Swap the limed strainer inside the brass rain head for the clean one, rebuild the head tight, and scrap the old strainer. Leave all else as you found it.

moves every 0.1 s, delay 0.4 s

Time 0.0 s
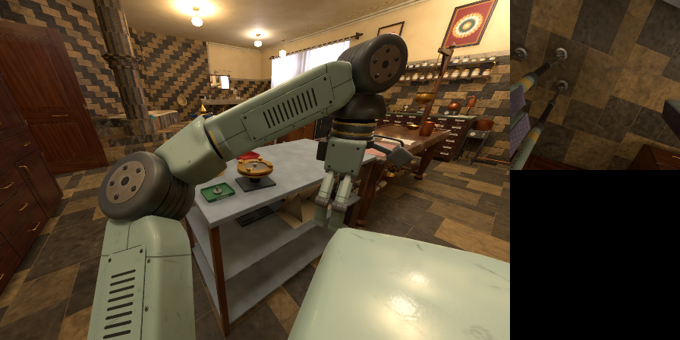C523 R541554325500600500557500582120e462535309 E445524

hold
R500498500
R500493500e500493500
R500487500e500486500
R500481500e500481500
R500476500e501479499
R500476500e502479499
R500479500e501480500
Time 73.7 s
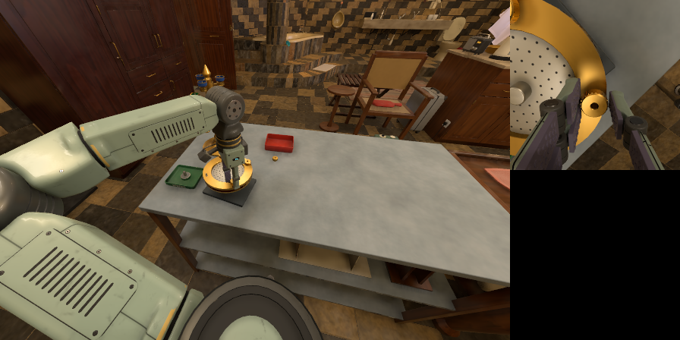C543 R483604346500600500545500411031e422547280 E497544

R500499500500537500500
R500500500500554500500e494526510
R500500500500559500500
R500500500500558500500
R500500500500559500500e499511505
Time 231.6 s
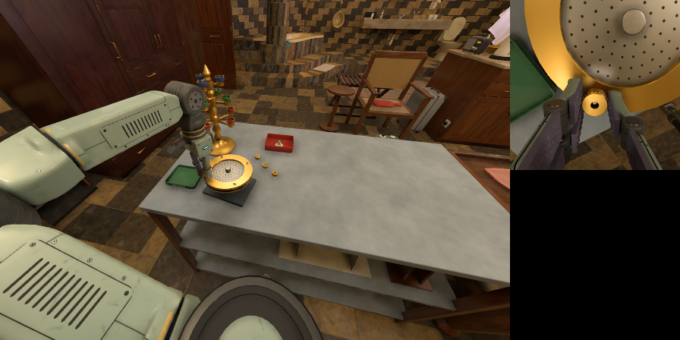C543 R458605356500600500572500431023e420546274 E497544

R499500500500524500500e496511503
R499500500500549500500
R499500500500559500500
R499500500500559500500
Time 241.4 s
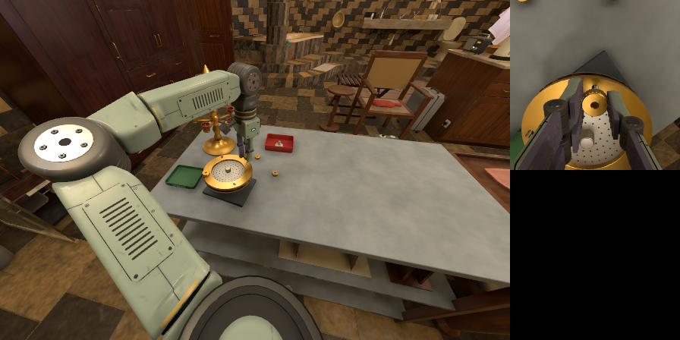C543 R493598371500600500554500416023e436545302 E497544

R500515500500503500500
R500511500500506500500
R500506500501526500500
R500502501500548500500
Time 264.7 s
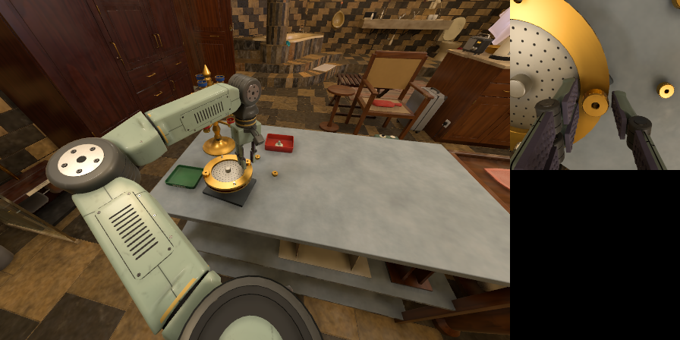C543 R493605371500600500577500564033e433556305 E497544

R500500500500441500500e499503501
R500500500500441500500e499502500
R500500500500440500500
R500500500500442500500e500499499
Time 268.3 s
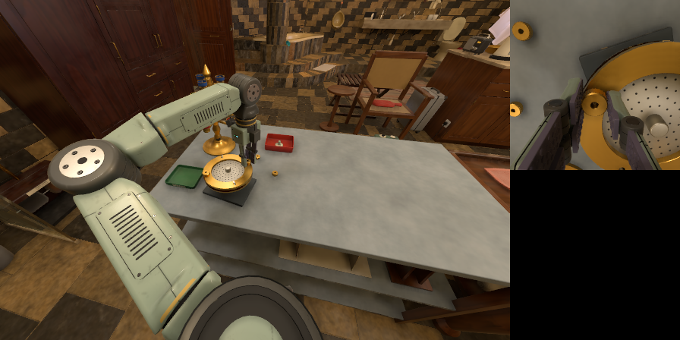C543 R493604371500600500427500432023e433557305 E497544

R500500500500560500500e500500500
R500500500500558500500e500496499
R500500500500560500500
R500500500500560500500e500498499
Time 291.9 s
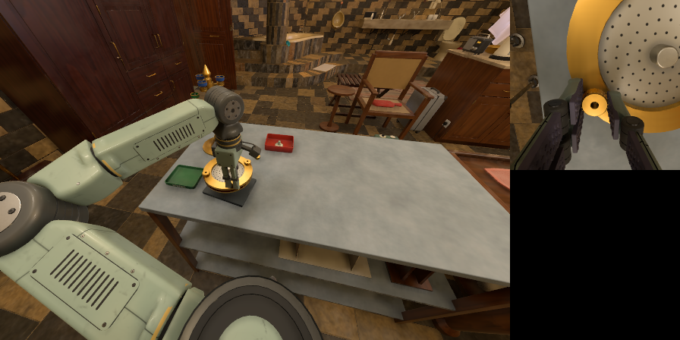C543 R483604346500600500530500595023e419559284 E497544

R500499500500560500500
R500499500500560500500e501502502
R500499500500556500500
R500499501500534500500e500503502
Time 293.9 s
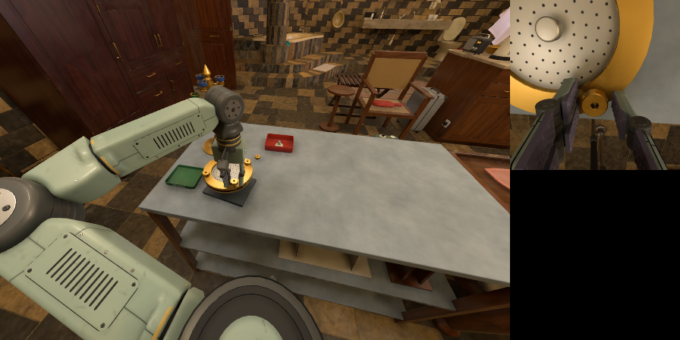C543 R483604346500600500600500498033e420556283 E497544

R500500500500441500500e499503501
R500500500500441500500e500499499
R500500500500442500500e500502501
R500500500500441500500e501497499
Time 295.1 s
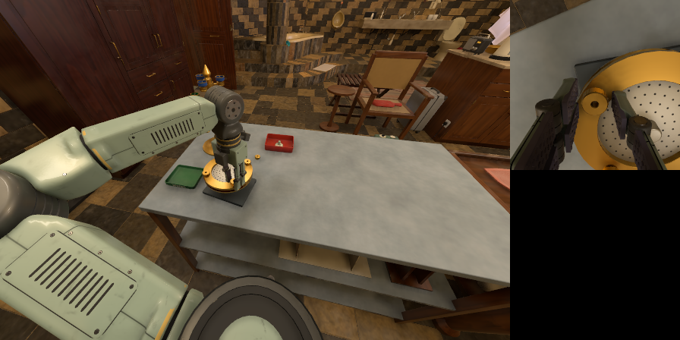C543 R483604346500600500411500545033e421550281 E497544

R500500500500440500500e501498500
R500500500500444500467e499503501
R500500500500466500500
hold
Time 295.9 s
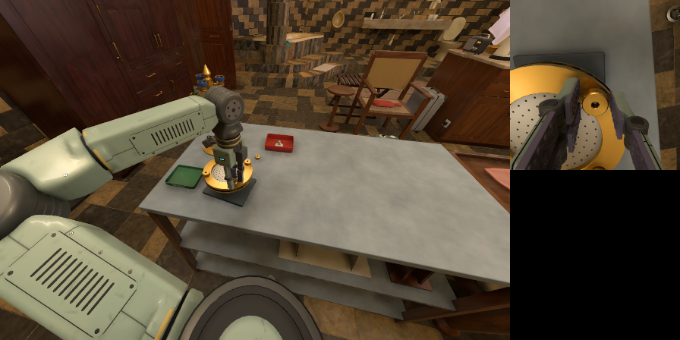C543 R483604346500600500461500408026e421550281 E497544

hold
R501500500500504500500e499505503
R501500501500525500500
R500500501500547500500
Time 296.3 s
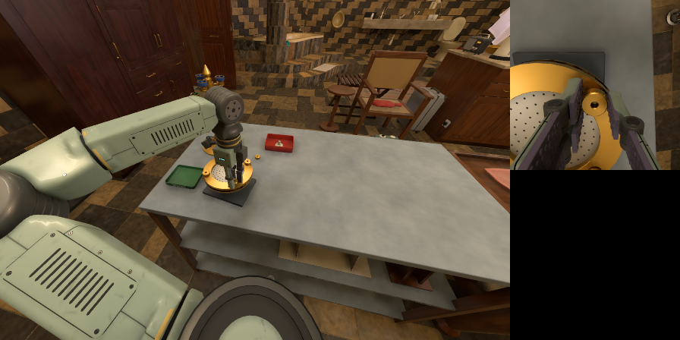C543 R483604346500600500462500407023e421550281 E497544

R500500500500558500500
R500500500500559500500
R501500500500559500500e499507503
R501500500500558500500e500500500
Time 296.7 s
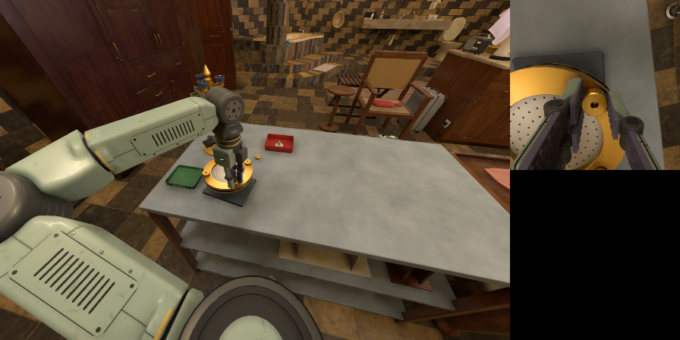C543 R483605346500600500448500415022e421553282 E497544

R500500500500560500500e501497499
R500499500500558500500e500501500
R500499500500558500500e500500500
R500499500500559500500e500500500
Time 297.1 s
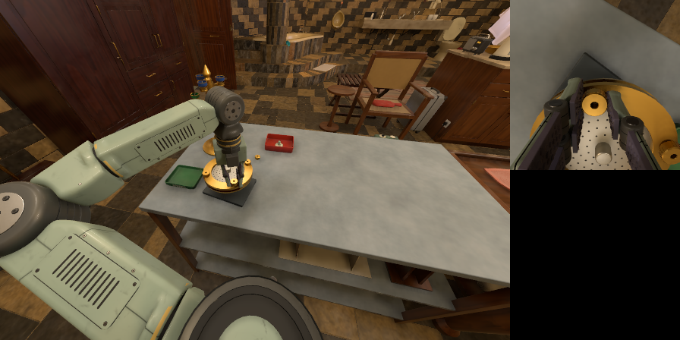C543 R483605346500600500401500485022e419560284 E497544

R500499500500560500500e501498500
R500499500500559500500e500500500
R500499500500559500500e501499501
R500499500499560500500e500500501
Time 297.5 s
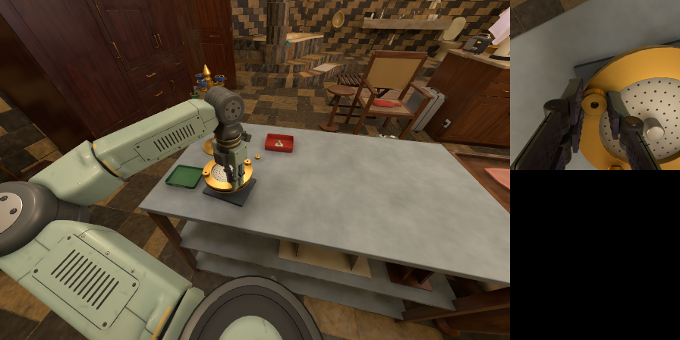C543 R483604346500600500427500568022e419559284 E497544

R500499500500560500500e502497501
R500499500500558500500e501500501
R500499500500559500500e501499501
R500499500500559500500e500501501
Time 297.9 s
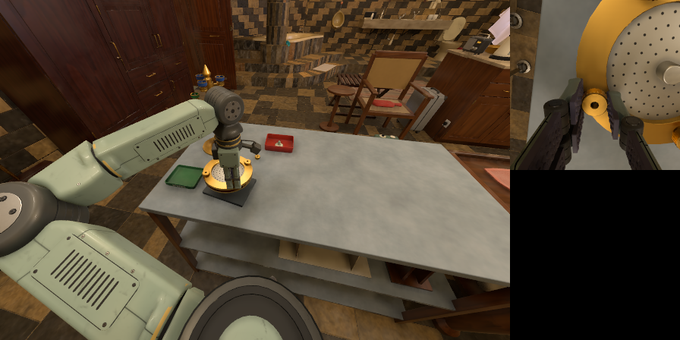C543 R483605346500600500507500600022e419559284 E497544

R500499500500559500500e501498501
R500499500500560500500
R500499500500560500500
R500499500500556500500e500517508
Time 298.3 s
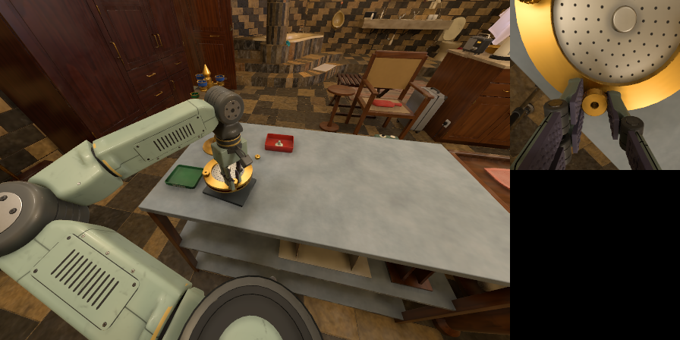C543 R483604346500600500583500556022e419559284 E497544

R500499501500534500500
hold
R500499501500502500500
hold
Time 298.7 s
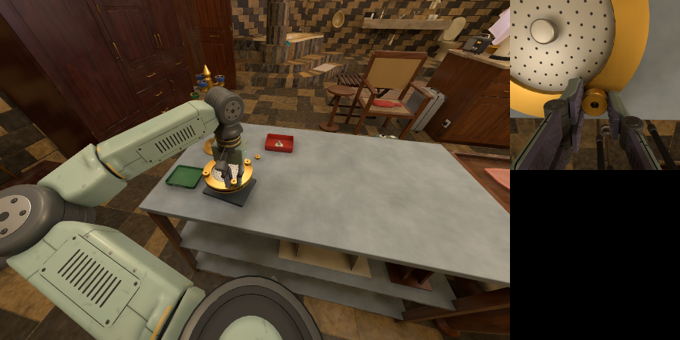C543 R483605346500600500595500470022e419564286 E497544

hold
R500499501500499500510
hold
hold
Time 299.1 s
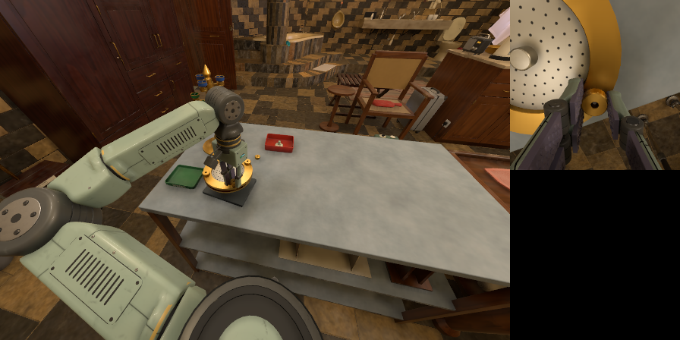C543 R483605346500600500582500442022e419566287 E497544

hold
R500500499500496500500
R500500499500475500500
R500501500500453500500
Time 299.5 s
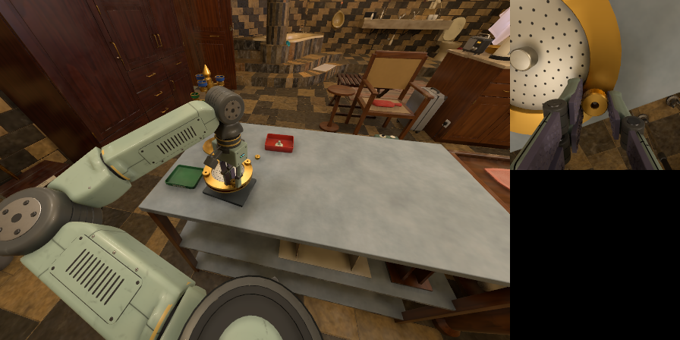C543 R483604346500600500582500442026e419566287 E497544

R500501500500444500500
R500500500500441500500
R500500500500440500500e504474490
R500500500500440500500
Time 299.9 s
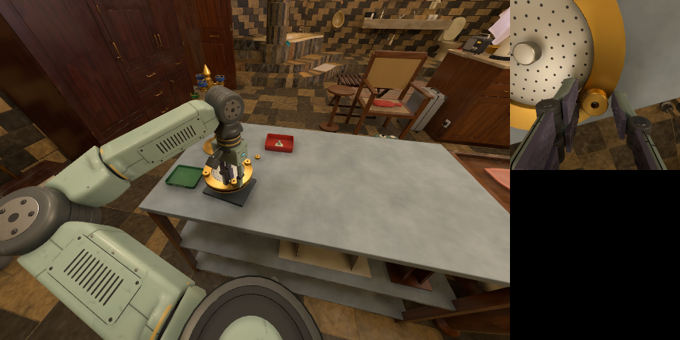C543 R483604346500600500590500457033e419564286 E497544

R500499500500441500500e503483493
R500500500500442500500e501494497
R500500500500442500500e499502500
R500500500500441500500e500498498
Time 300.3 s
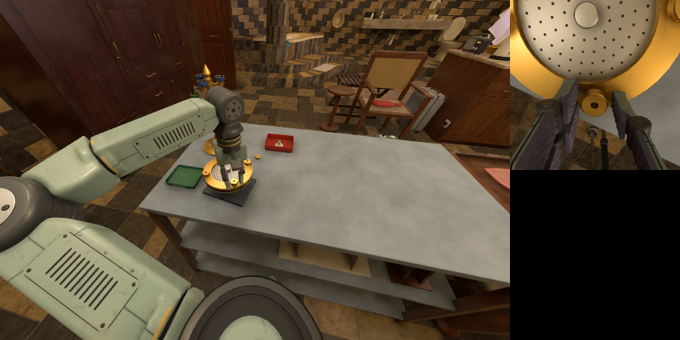C543 R483605346500600500591500541033e420555283 E497544

R500500500501440500500e500500499
R500500500500442500500e500498498
R500500500500442500500e500502501
R500500500500441500500e500501501
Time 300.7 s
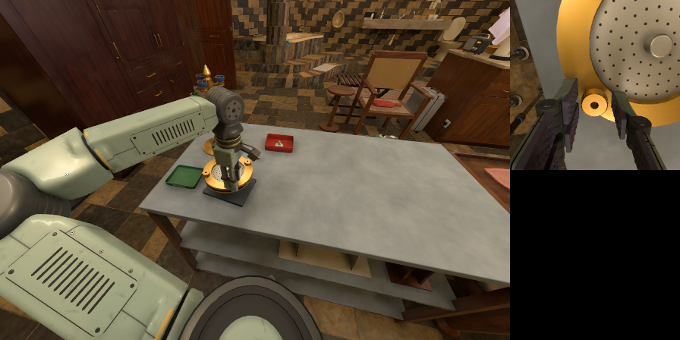C543 R483605346500600500525500597033e421551281 E497544

R500500500500440500500e500501501
R500500500500440500500e499503501
R500500500500440500500e500500500
R500500500500441500500e501498500
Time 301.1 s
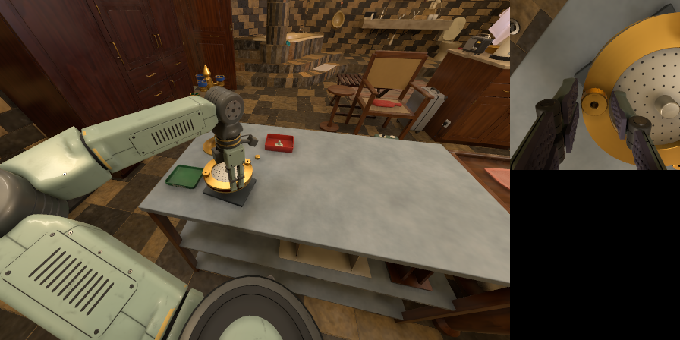C543 R483604346500600500440500580033e421550281 E497544

R500500500500441500500e501496499
R500500500500440500500e500502501
R500500500500440500500e500500500
R500500500500441500500e500502501
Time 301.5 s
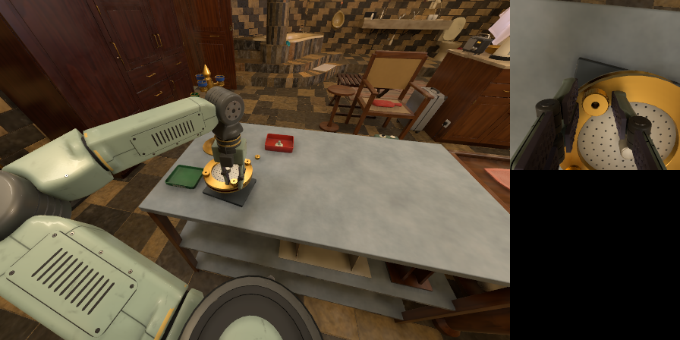C543 R483605346500600500400500502033e421550281 E497544

R500499500500441500500e500501501
R500500500500441500500e500500500
R500500500500440500500
R500500500500445500467e506481494
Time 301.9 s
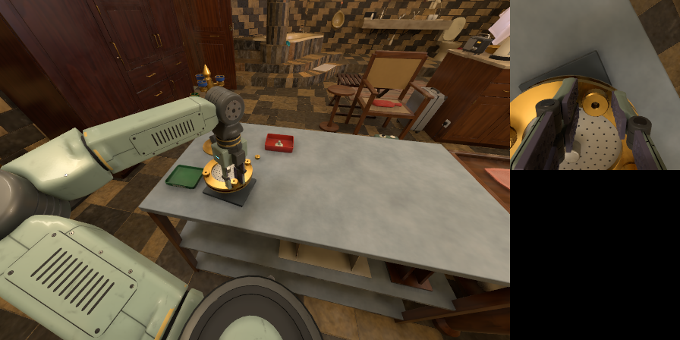C543 R483605346500600500436500423033e421550281 E497544

R500500500500467500500
R500500500500487500500
hold
hold
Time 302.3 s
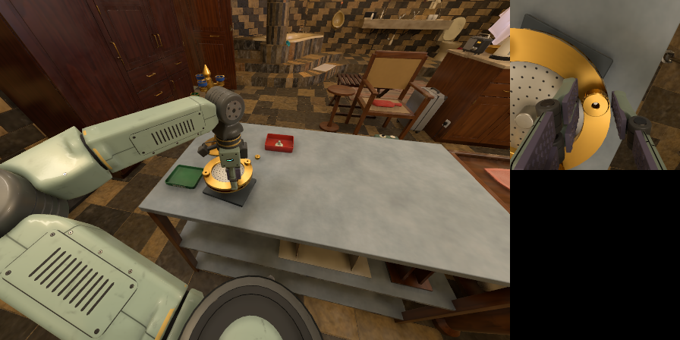C543 R483605346500600500521500402033e422548280 E497544

hold
hold
hold
hold
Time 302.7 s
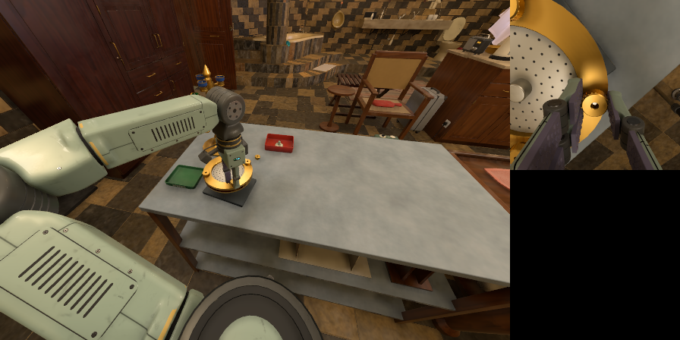C543 R483605346500600500549500413023e423545279 E497544

hold
R499500500500525500500
R499500500500550500500
R500500500500559500500e493527510
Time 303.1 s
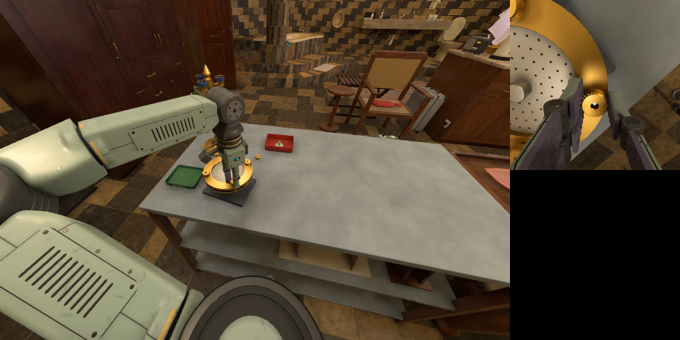C543 R483605346500600500549500413023e423545279 E497544

R500500501500560500500
R500500501500560500500
R500500501500560500500
R500500501500558500500e499506502
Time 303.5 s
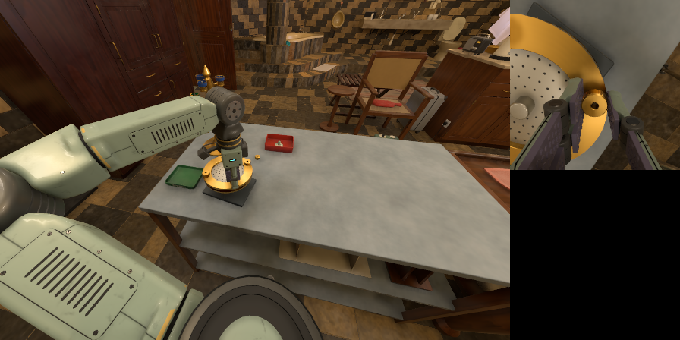C543 R483605346500600500515500401023e421549280 E497544

R500499501500559500500e500500500
R500499501500560500500e500498499
R500499501500560500500e500500500
R500499501500559500500e500499500
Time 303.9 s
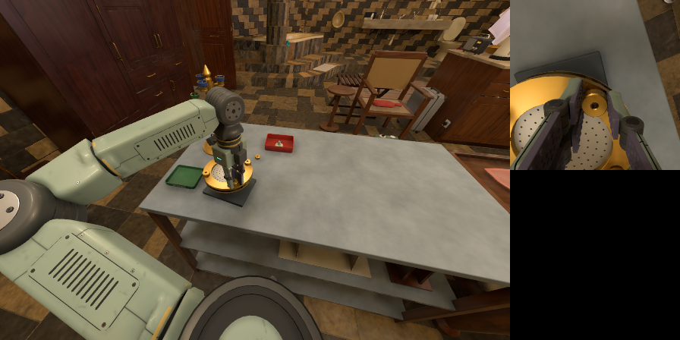C543 R483605346500600500432500427023e419559284 E497544

R501499501500559500500e500500501
R501499501500559500500e500498500
R501499501500559500500e500500500
R501499500500560500500e500498499
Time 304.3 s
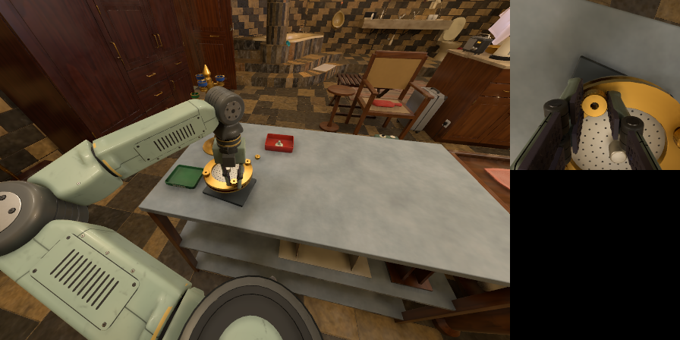C543 R483605346500600500400500508023e419559284 E497544

R501499500500558500500e500499500
R501499500500559500500e501497500
R501499500500559500500e500500500
R501499500500559500500e500500500
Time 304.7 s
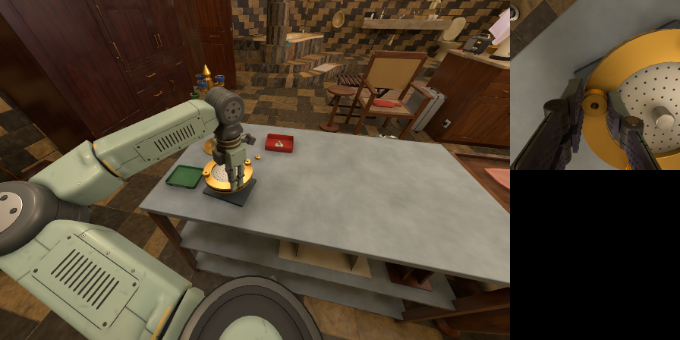C543 R483605346500600500445500583023e419560284 E497544

R501499500499559500500e500500501
R500499500499559500500e501498501
R500499500500559500500e500500500
R500499500500559500500e500498499
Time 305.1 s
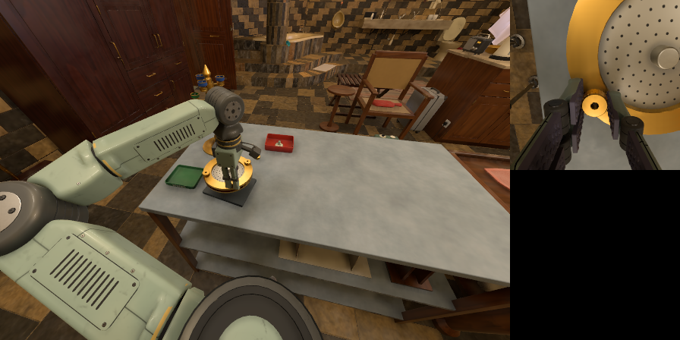C543 R483605346500600500530500595023e419559284 E497544

R500499500500559500500
R500499500500561500500
R500499501500557500500e499518508
R500499501500536500500
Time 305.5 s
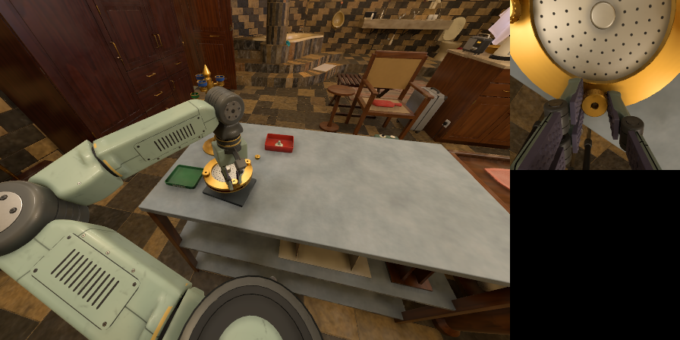C543 R483605346500600500593500536023e419559284 E497544

R500498500500513500500
hold
hold
hold
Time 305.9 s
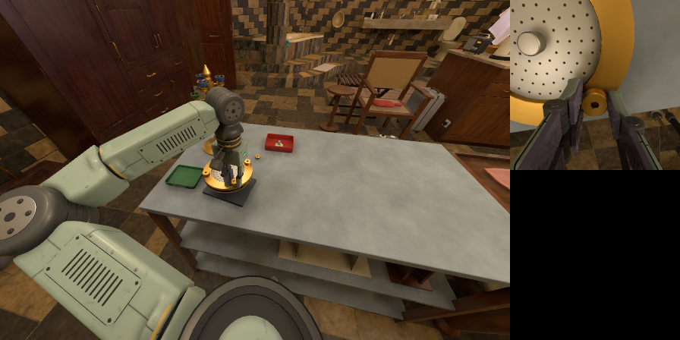C543 R483605346500600500588500453023e419565287 E497544

hold
R500497501
R500496501
hold
hold
R500496501501501500522
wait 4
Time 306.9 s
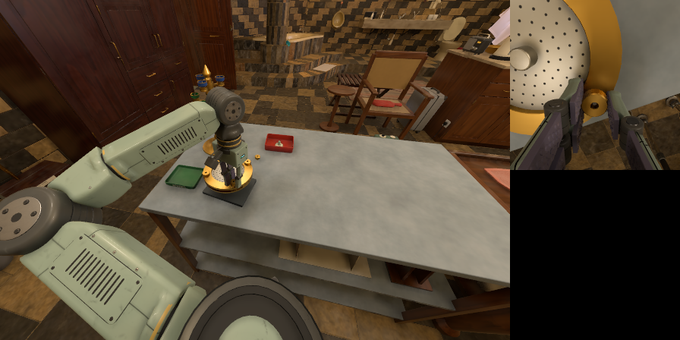C543 R483605346500600499582500443022e419566287 E497544

hold
hold
hold
hold
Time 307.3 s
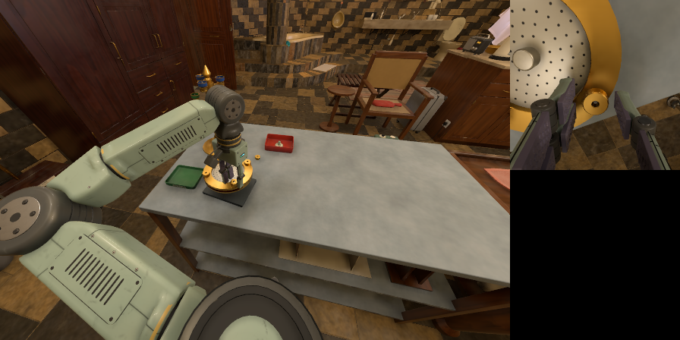C543 R483604347500600500582500442043e419565287 E497544

hold
R500502499
hold
R500501500
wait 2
R500488501500478500500
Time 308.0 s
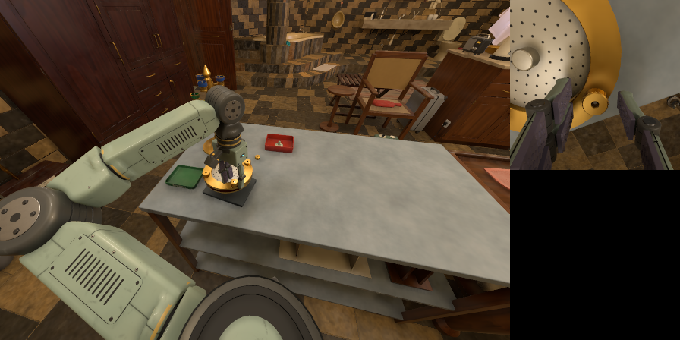C543 R483605346500600500582500442045e419566287 E497544

R501476504500455500500
R505476517500448500500
R511482533500447500500e520467517
R515491545500447499500e527470526
R516497550500448500500e530478531
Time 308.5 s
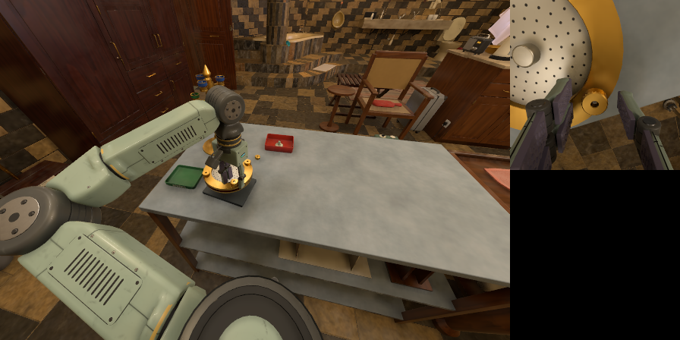C543 R483603346500600500589500454045e419563287 E497544

R517501552500448500500
R517504554501447500500e531501539
R517507554502448501500e532509539
R517512553501448501500
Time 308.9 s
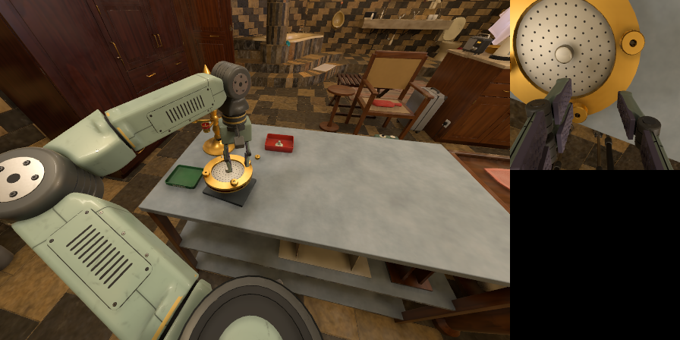C543 R487595359500600499595500532045e428549294 E497544

R517517551501447500500
R515522548501447500500
R513533541501448501500
R511542533501447501500
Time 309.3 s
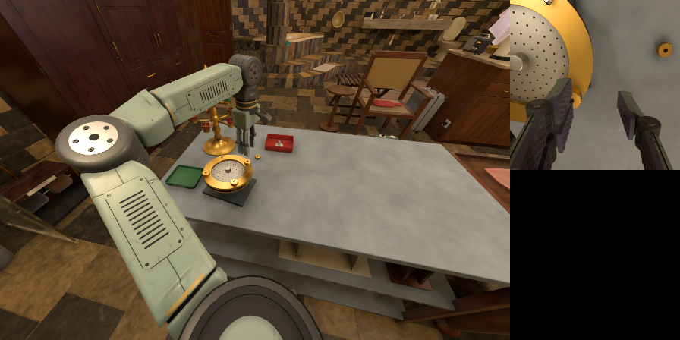C543 R495596383500600499544501590045e442548311 E497544

R506540519502448501500
R502533508502451500500
R500520502501469500500
R500508500500489500500
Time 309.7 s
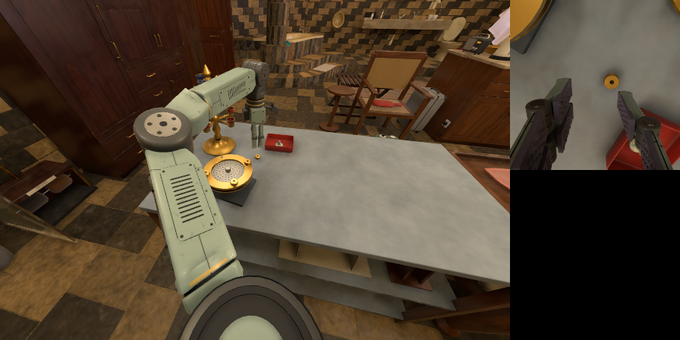C543 R501605403500600499465501594045e459552325 E497544

hold
hold
R500512500
R500523500
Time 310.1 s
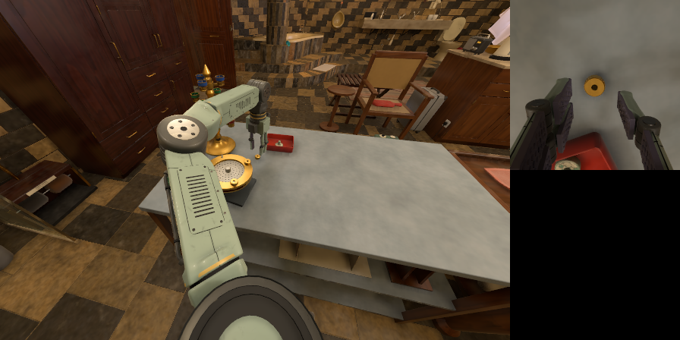C543 R503619409500600500415500553045e462557328 E497544

R500525500
R500519500
R500510500
hold
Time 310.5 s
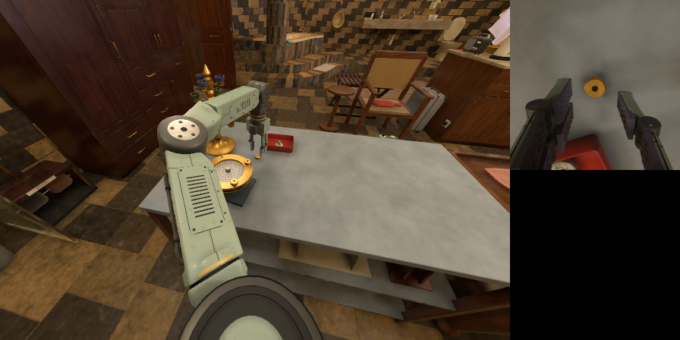C543 R503621409500600500414500552045e462558328 E497544

hold
R500500500501500500460
R500500500501500500460
R500499500500500500460
